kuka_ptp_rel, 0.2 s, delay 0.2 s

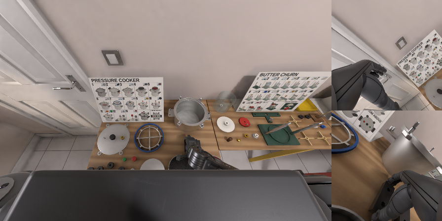R joints -7 40 -56 123 -21 -72 74, 291 -127 19, 0 0 -100, 100 -6 0, 66, tips 13 1 105, 20 79 106, 5 79 105, -8 34 49, -18 34 44. L joints 55 132 -30 118 124 -68 4, 303 443 543, 0 0 -100, -100 0 0, 81, tips 13 10 103, 18 -89 104, 3 -90 105, -11 -90 102, -24 -88 86. Torso joints 888. Base. Head 0 58. Camera 120 1 694, 53 0 -85, 0 -100 0

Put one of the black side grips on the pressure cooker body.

R: PTP_REL {A1 -0.72, A2 7.74, A3 2.95, A4 3.37, A5 4.28, A6 2.68, A7 1.90}
R: GRIP(51.5)
R: SET_ring({ring_x 0.1, ring_y 0.9, ring_z -1.0})
L: PTP_REL {A1 -0.04, A2 0.00, A3 0.05, A4 0.00, A5 0.00, A6 -0.01, A7 0.03}
